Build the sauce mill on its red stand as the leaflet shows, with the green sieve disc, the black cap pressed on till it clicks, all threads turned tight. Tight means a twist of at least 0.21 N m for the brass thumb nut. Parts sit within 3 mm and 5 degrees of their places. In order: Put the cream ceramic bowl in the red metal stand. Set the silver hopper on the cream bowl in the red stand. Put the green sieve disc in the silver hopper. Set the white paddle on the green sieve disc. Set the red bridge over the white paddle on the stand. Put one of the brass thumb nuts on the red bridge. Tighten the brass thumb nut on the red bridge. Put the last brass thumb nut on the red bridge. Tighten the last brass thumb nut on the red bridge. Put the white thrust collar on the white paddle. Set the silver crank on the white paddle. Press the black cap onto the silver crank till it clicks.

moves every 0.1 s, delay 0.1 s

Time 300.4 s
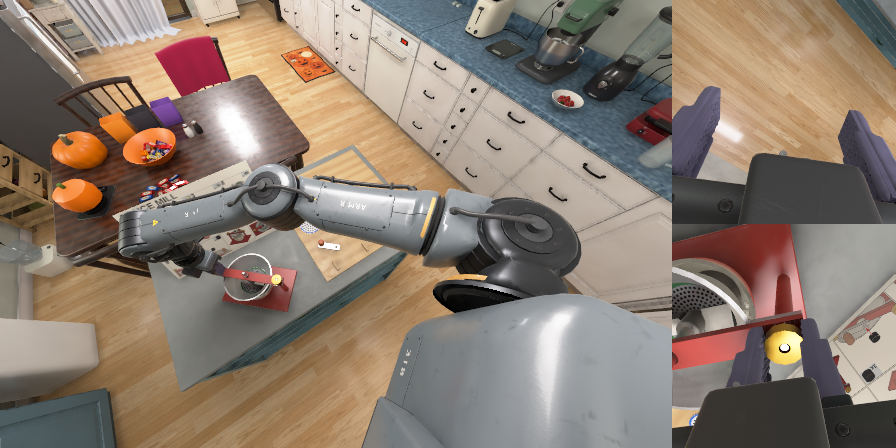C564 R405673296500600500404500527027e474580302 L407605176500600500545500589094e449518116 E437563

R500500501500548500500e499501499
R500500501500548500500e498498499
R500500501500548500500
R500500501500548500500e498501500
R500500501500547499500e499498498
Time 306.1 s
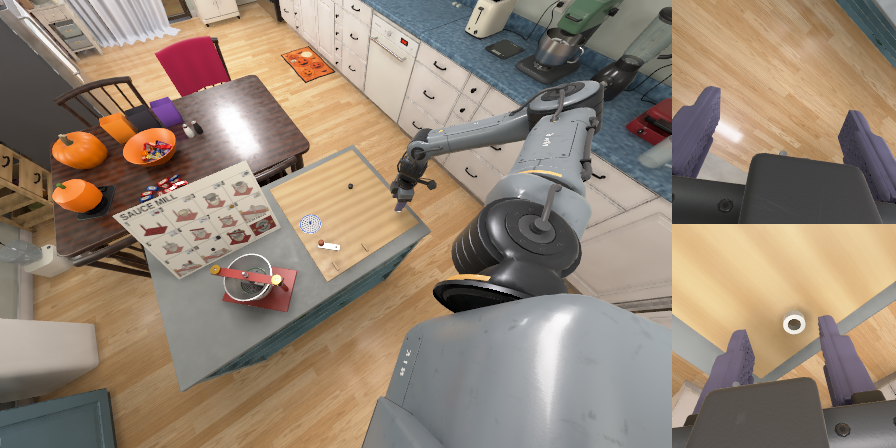C564 R561693371500600500498500600052e605570343 L407605176500600500545500589094e449518116 E437563

R510517503e489498508
R502512501e490499507
R500506500
hold
hold
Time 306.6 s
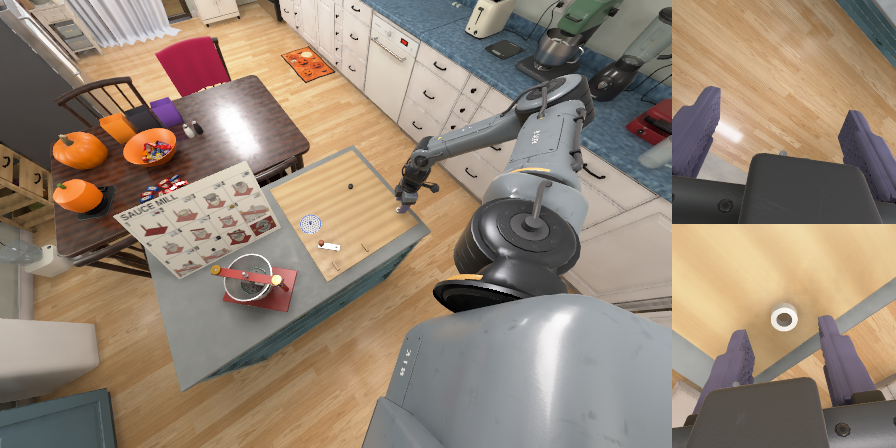C564 R565700373500600500496500600052e601570345 L407605176500600500545500589094e448518116 E437563

R500500500
R500501500
R500505500500499500500
R500510500
R500515500
R500519500
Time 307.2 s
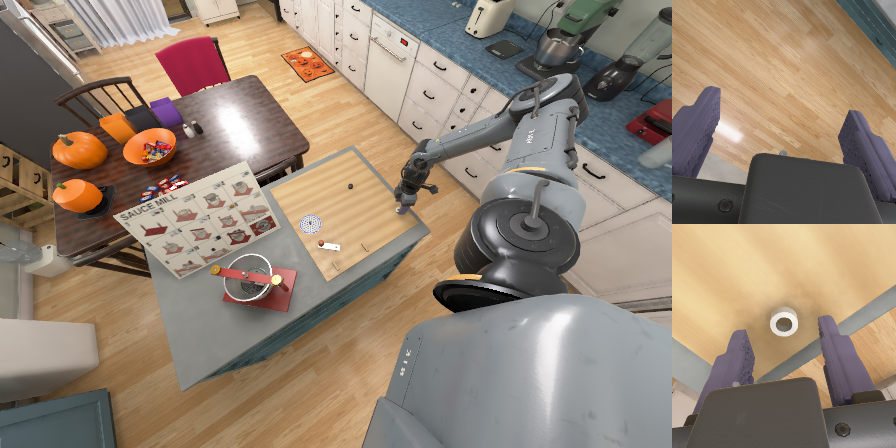C564 R565703373500600500495500600052e599570347 L407605176500600500545500589094e448518116 E437563

R500517500
R499512500
R501506500
hold
R500500500
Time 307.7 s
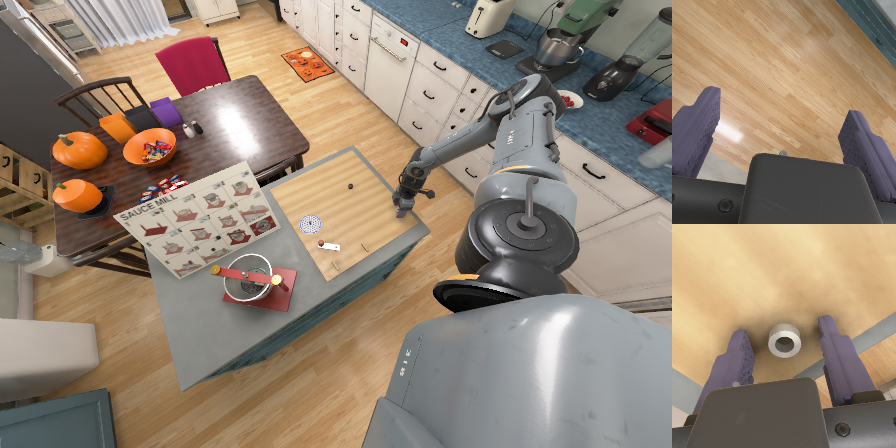C564 R565710373500600500495500600052e592573351 L407605176500600500545500589094e448518116 E437563

R499500500500500500460
R500500500500500500460
R500500500500500500460
hold
R500500500500500500460
R500500500500500500469
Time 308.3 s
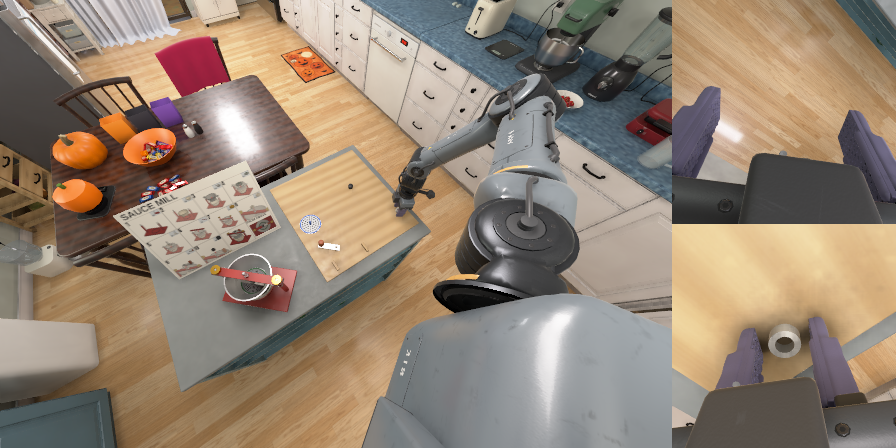C564 R565710373500600500495500600031e591573351 L407605176500600500545500589094e448518116 E437563

hold
hold
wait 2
R500495499
R500488499
R497479499e516491493
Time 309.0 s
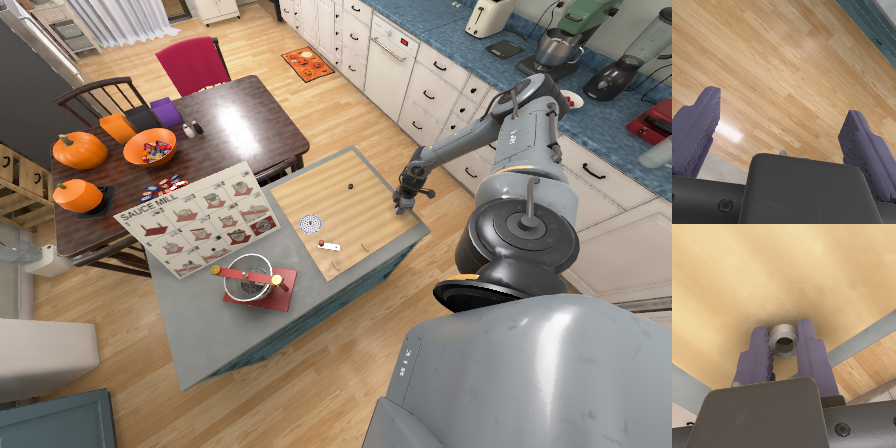C564 R565708372500600500495500600021e592572350 L407605176500600500545500589094e448518116 E437563

R493473496e517489491
R479475488e510491495
R464480479500499500500
R455484475
R455485474
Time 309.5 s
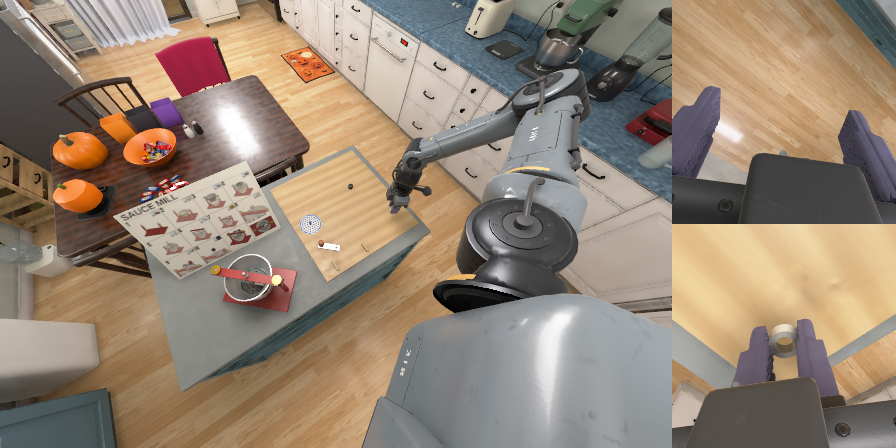C564 R553696366500600501495499600021e598568347 L407605176500600500545500589094e448518116 E437563

R455485474
R455485474
R455485474499499500500
R455485474
R455485474500499500500
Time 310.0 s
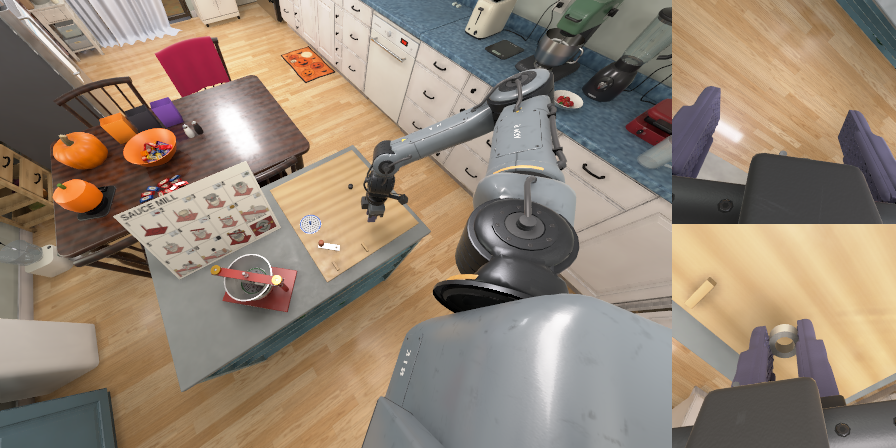C564 R528687351500600500494500600021e588571352 L407605176500600500545500589094e448518116 E437563

R455485474
R455485473
R455485474
R455485474e450501508
R455485474500499500500e446497505
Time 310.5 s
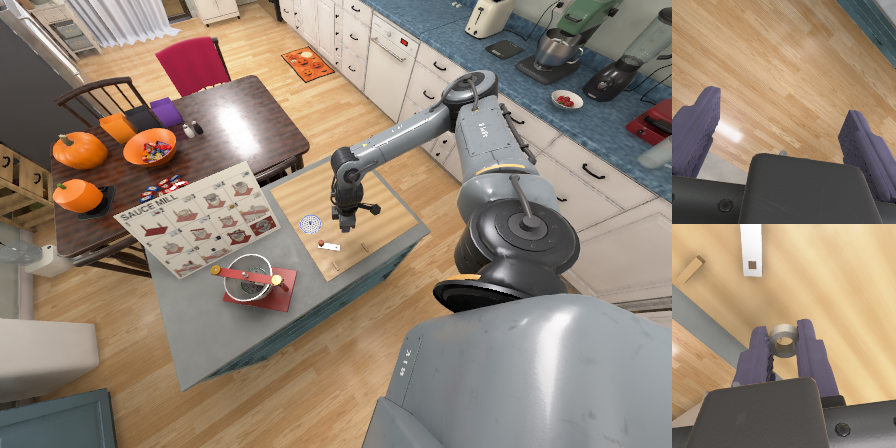C564 R503679336499600500493500600021e567575358 L407605176500600500545500589094e448518116 E437563

R455484475e448497502
R455485474e447497498
R455485474
R455484474500499500500
R456485474e448492487
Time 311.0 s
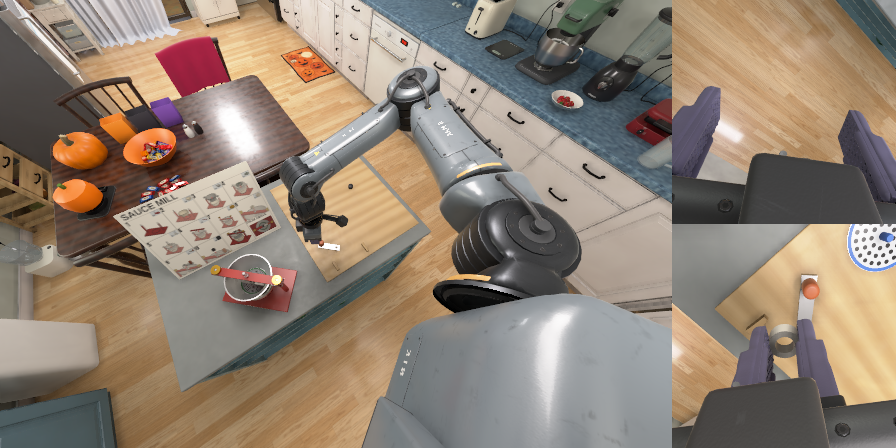C564 R478670321500600500492500600021e538573358 L407605176500600500545500589094e448518116 E437563

R455485474500499500500e449485484
R455485474e450482481
R455484473e452479476
R455484474500499500500e455479473
R455485474e458480470
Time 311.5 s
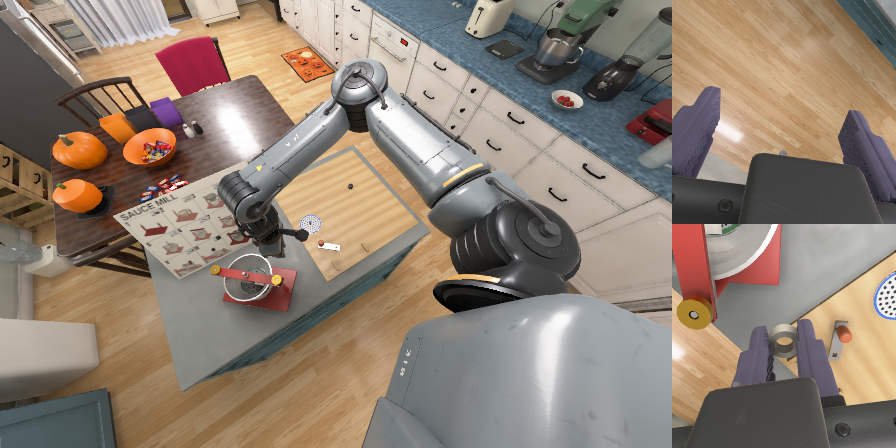C564 R453661306500600501491499600021e510565348 L407605176500600500545500589094e448518116 E437563

R456485474e461482467
R457486476e467487469
R463492479e473496472
R472499483500499501500
R485506491
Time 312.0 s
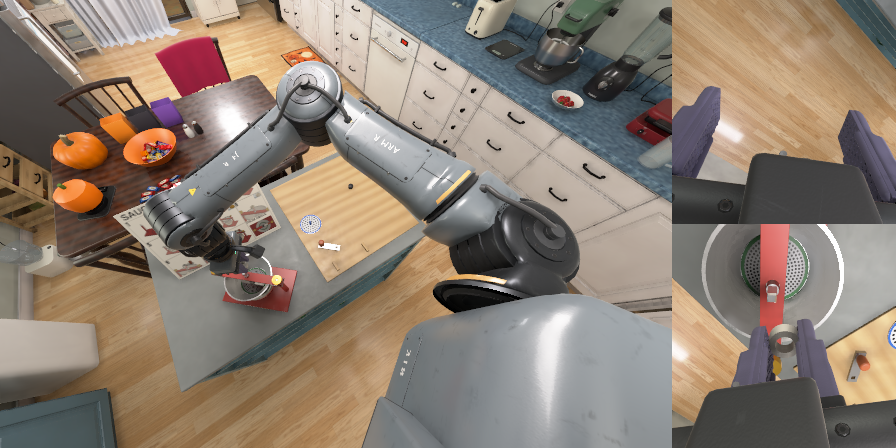C564 R431655293500600500490500599021e489557331 L407605176500600500545500589094e448518116 E437563

R495509498
R500507501
hold
hold
hold
R500504500
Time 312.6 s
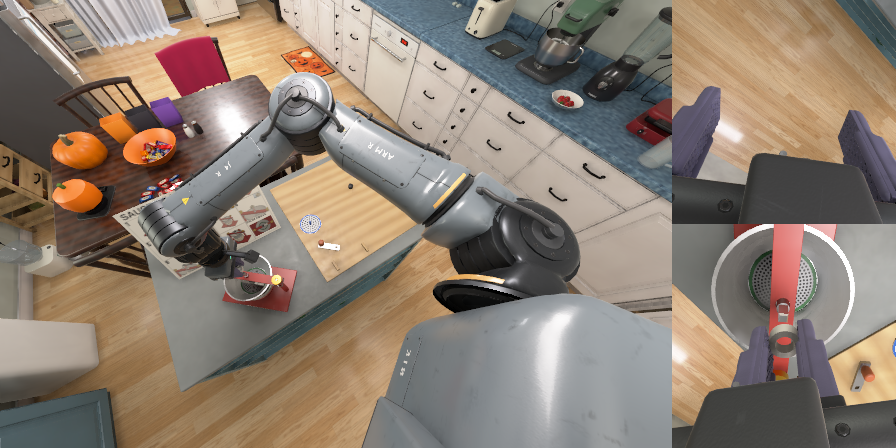C564 R428657292499600500489499599021e486560327 L407605176500600500545500589094e449518116 E437563

R500508499500500499500
R500513499
R500516500
R500516500
R500513500
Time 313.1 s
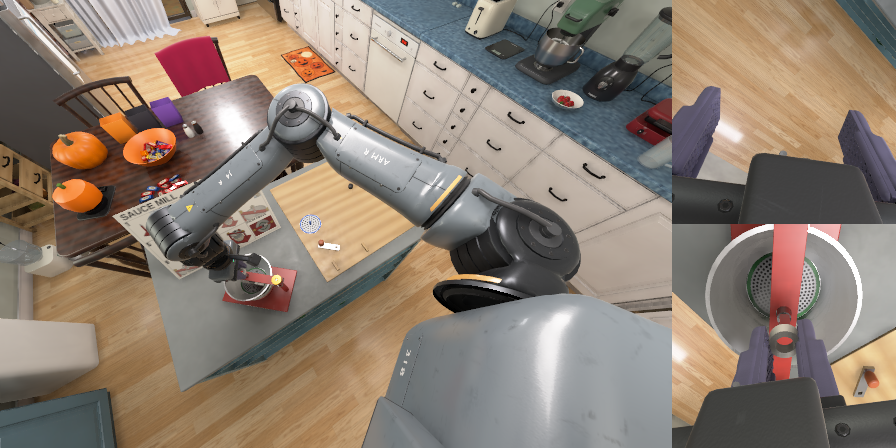C564 R429664292500600500489500599021e485563326 L407605176500600500545500589094e449518116 E437563

R500511500
R500512500
R500512500
R500512500
R500510500
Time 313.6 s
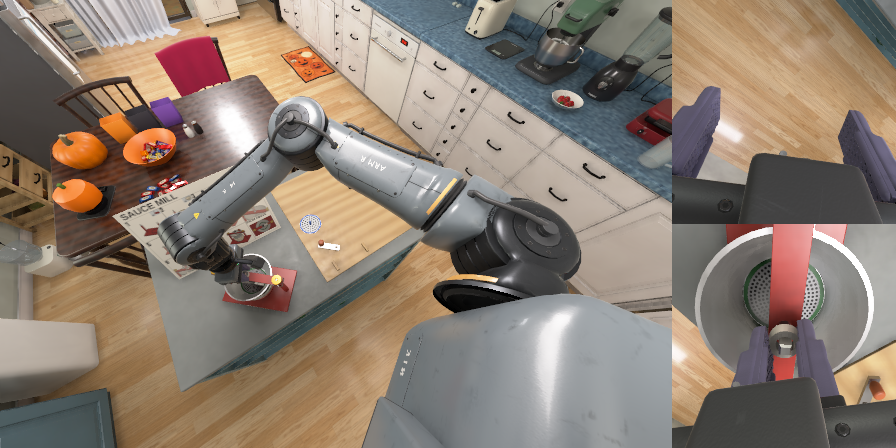C564 R428670292500600500489500599021e485567325 L407605176500600500545500589094e449518116 E437563

R500508500e499502498
Re499498498
hold
hold
hold
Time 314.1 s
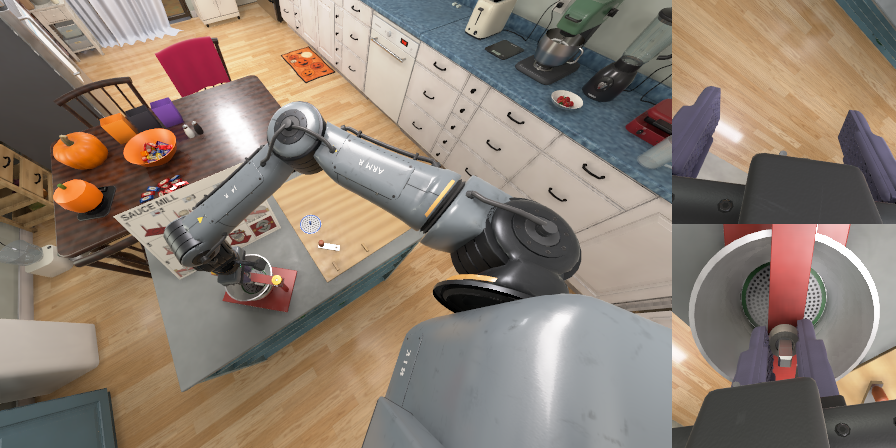C564 R428673292500600500489500599021e484569325 L407605176500600500545500589094e448518116 E437563

R500501500500500500518
hold
hold
hold
hold
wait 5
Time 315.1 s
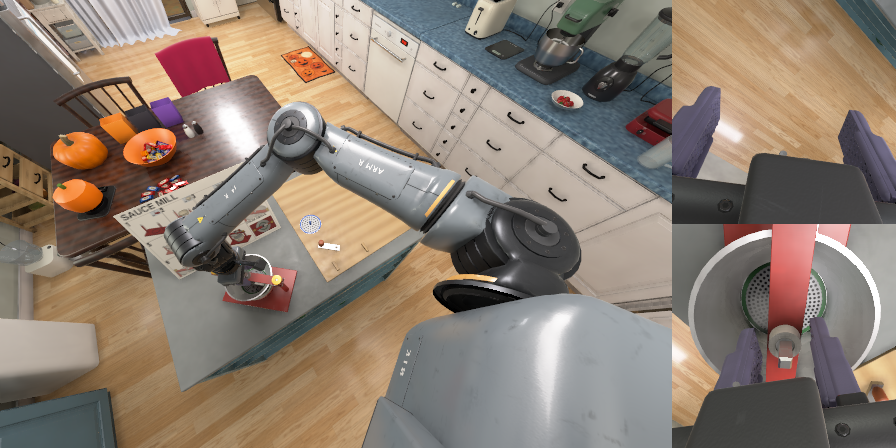C564 R428674292500600500489500599039e484569325 L407605176500600500545500589094e448518116 E437563

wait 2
R500495500
R500490500
R500481500
R502475500
R510477506500502500500
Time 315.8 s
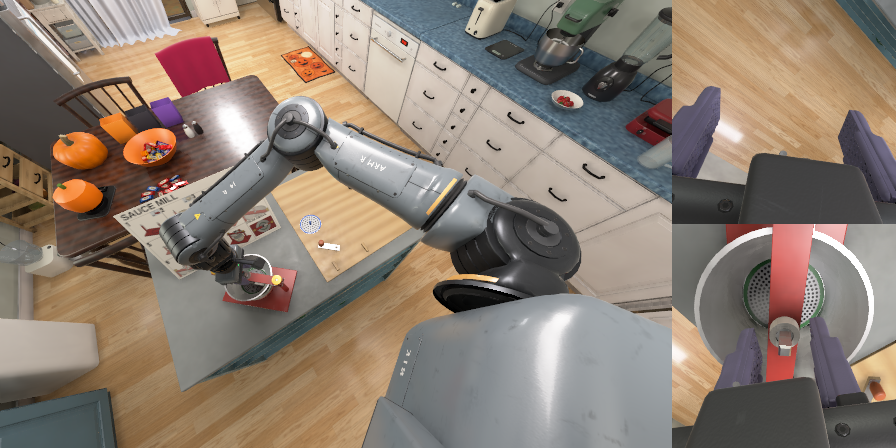C564 R428669292500600500489500599039e485566326 L407605176500600500545500589094e448518116 E437563

R521484512500503500510
R533495518500504499500
R540505521499504500500e530499529
R543510523499504500500
R544510523500505500500
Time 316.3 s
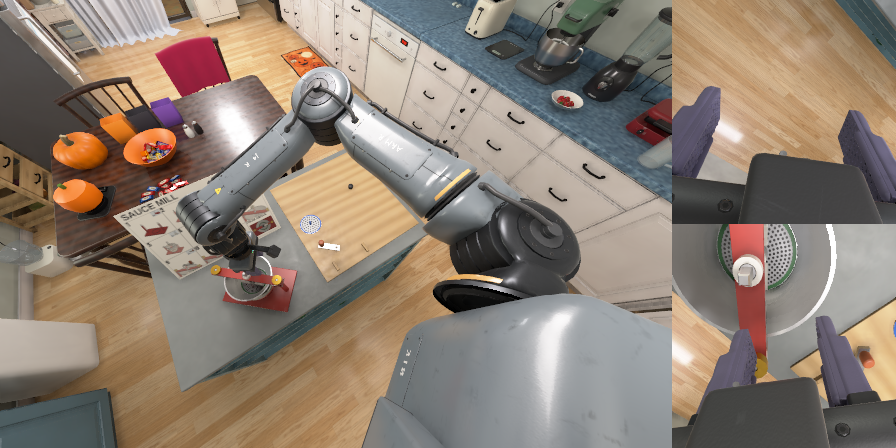C564 R442663299500600500495500600049e496562338 L407605176500600500545500589094e448518116 E437563

R543512523500505500500
R543515523500505499500
R542517522500504499500e535505519
R541518522500504500500
R540520522500505500500
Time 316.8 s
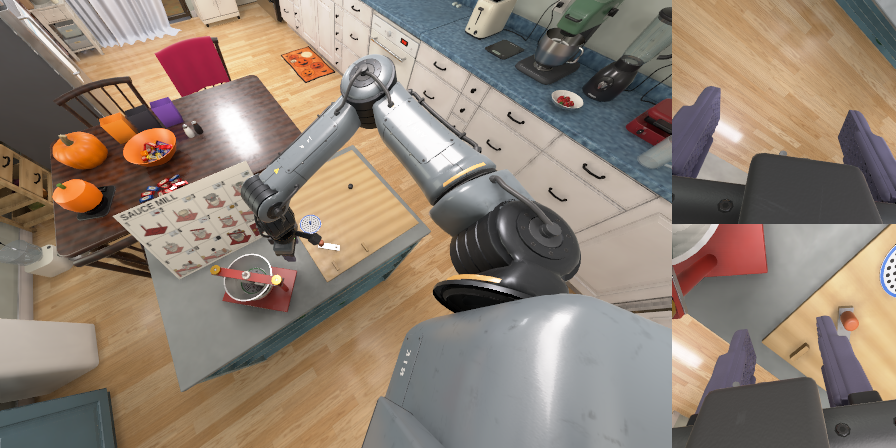C564 R466670312500600500504500600049e516565352 L407605176500600500545500589094e448518116 E437563

R540523521500505500500
R538526520500504500500
R537527519499504500500
R535527518500504500500e537518505
R531527517500503500500e530516502
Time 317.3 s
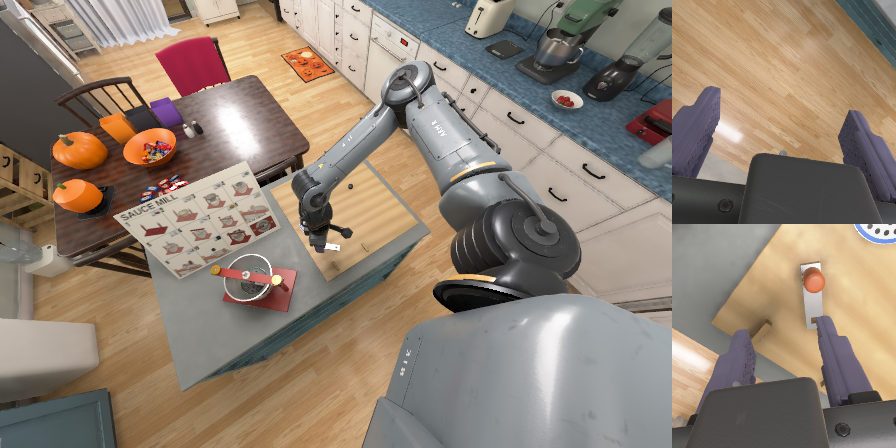C564 R487683324500600499512501599049e538572359 L407605176500600500545500589094e448518116 E437563

R521527512500502500500
R511525507
R505519503
R501512500
R500506500
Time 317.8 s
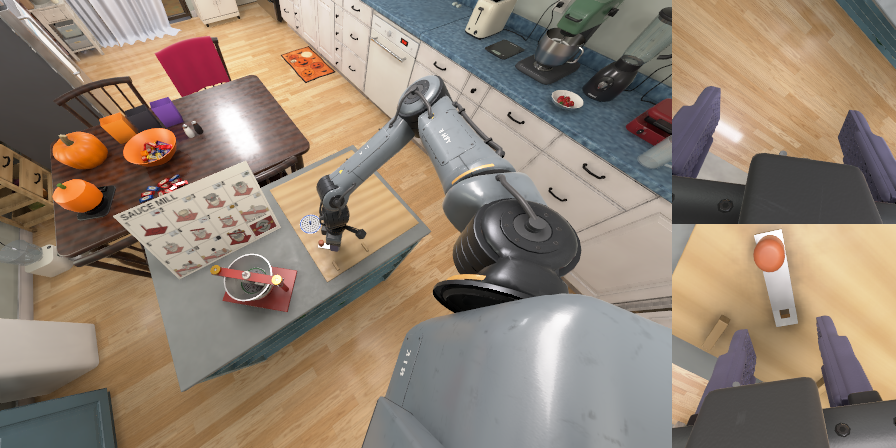C564 R498697330500600500516500599049e546579359 L407605176500600500545500589094e448518116 E437563

hold
hold
hold
R499505499
R499511499
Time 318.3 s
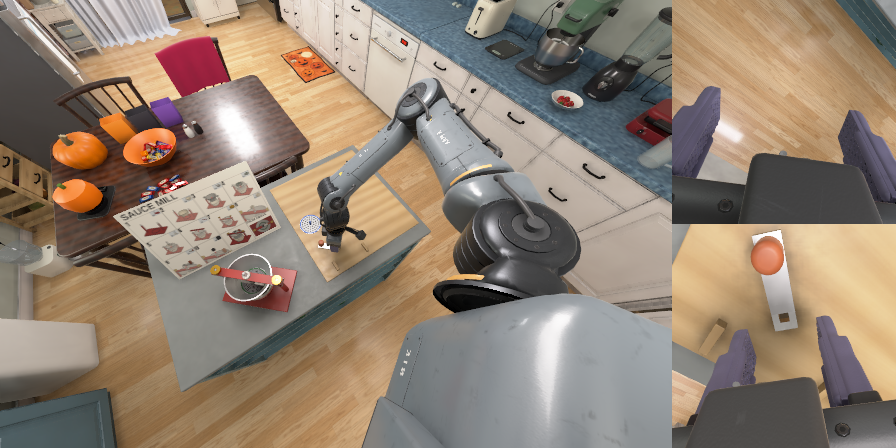C564 R498699330500600500516500599049e545579359 L407605176500600500545500589094e448518116 E437563

R500518499
R500522500
R500519500
R500513500
R500506500
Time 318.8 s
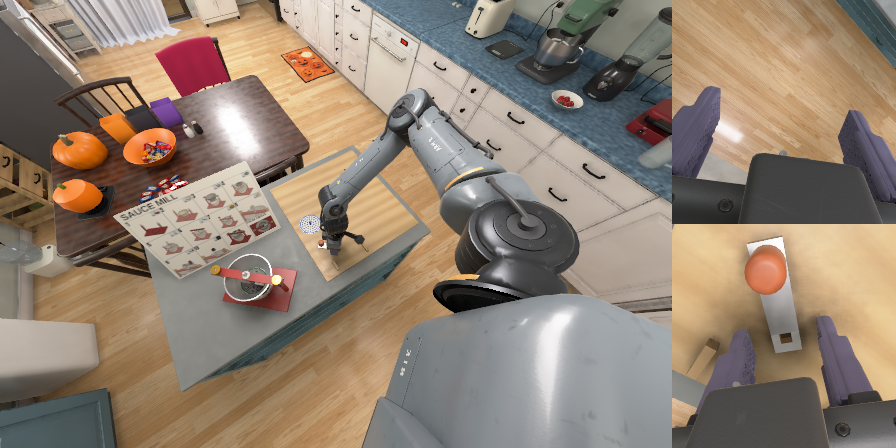C564 R497708329500600500516500599049e541584357 L407605176500600500545500589094e448518116 E437563

R500502500
hold
R500500500500500500460
R500500500500500500460
R500500500500500500460
hold
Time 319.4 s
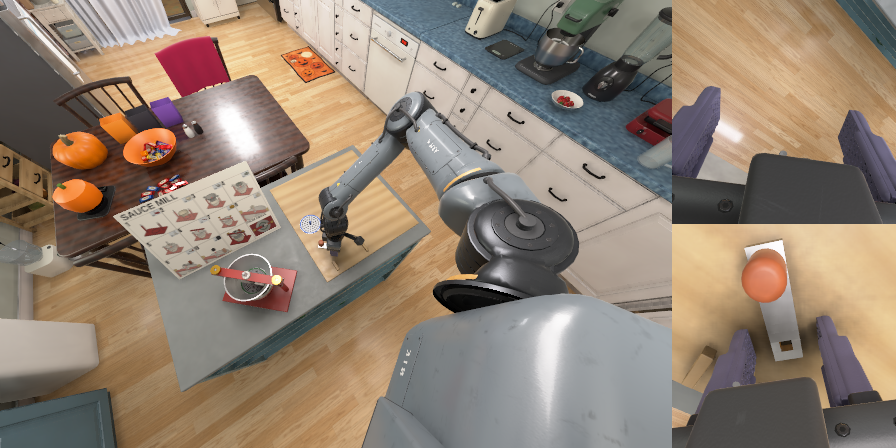C564 R497710329500600500516500599049e541585357 L407605176500600500545500589094e448518116 E437563

R500500500500500500461
hold
hold
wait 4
R500495500
R500488500
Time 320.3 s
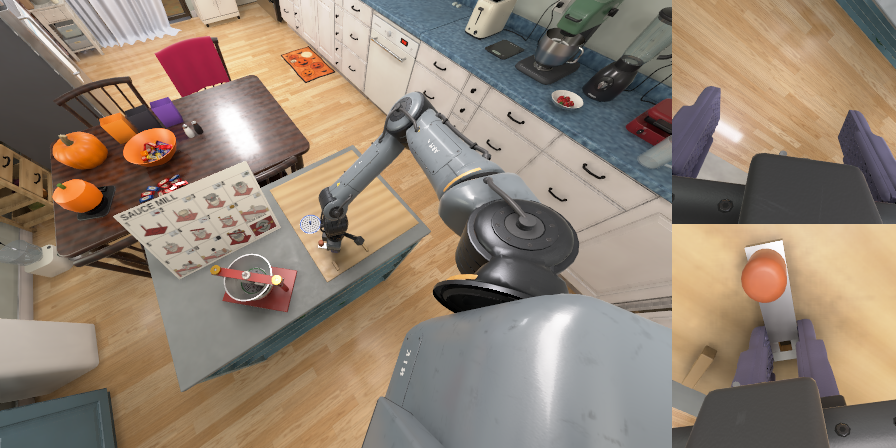C564 R497710329500600500516500599022e541585357 L407605176500600500545500589094e448518116 E437563

R498478499
R495469498
R483464492
R472463486
R464464481e470487497
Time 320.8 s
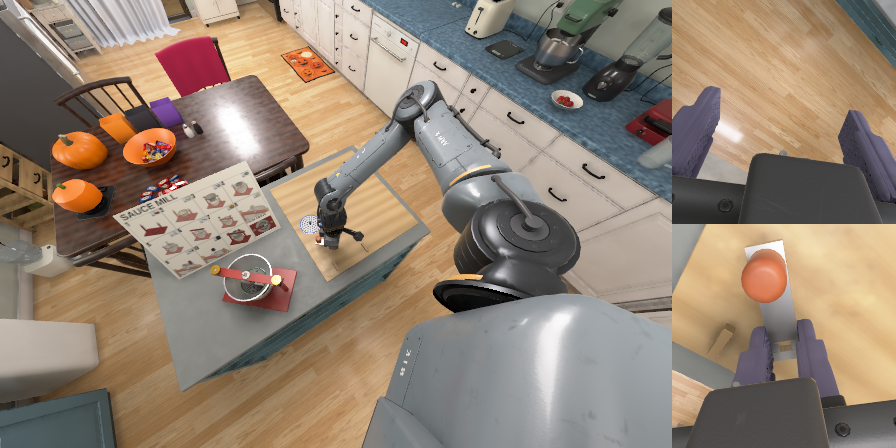C564 R494696328500600500516500599022e543580358 L407605176500600500545500589094e448518116 E437563

R463465480e466487495
R462466480e465486493
R461468479
R459470479
R459472478
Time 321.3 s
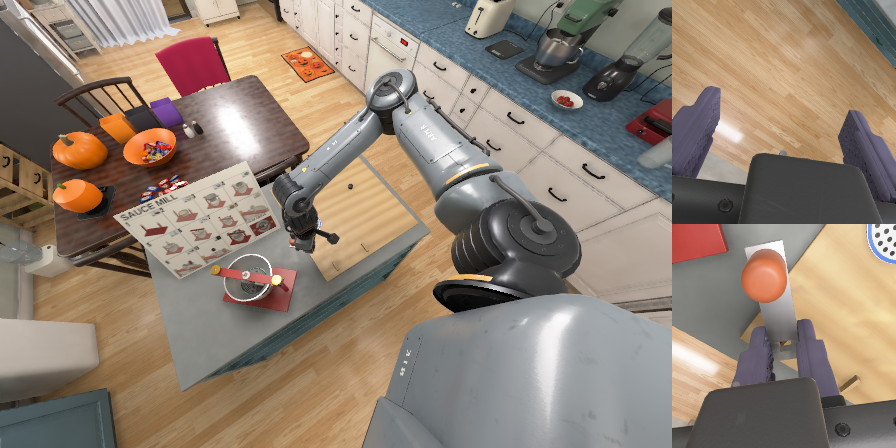C564 R474677317500600500516500599022e525573355 L407605176500600500545500589094e448518116 E437563

R458473478
R457474478e461486480 Le501500500
R456476477e461484475
R456478477e462480473
R456479477500501501500e464481470
